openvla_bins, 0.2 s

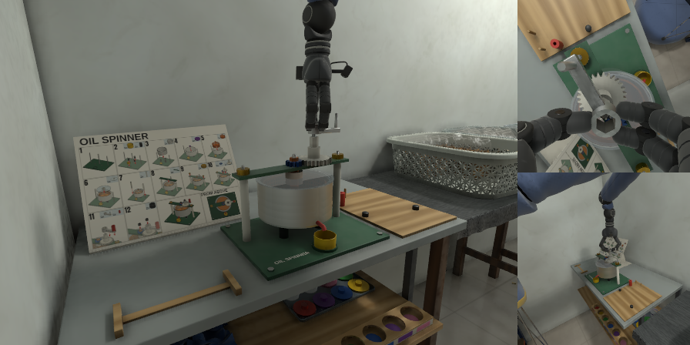R 140 -108 752, 0 98 20, -7 20 -98, 21, tips 0 -22 158, 15 23 160, -15 21 160. Base. Camera 353, -4 -97 -25

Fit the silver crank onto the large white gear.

131 132 130 122 127 137 10 128 128 128 128 128 128 128 128 128 128 128 128
